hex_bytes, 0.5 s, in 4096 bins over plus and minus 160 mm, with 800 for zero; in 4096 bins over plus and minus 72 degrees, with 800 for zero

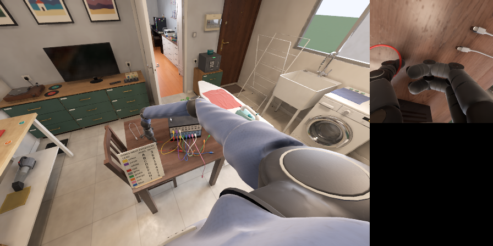R -324 951 782, -8 97 22, -72 -21 66, 27, tips 0 -75 174, 15 -25 119, -15 -25 119. Base. Camera 1738, 0 69 72, 100 0 0

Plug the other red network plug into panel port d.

7C58F38277C57F67D2D4A8007F480C800800800800800800800800800
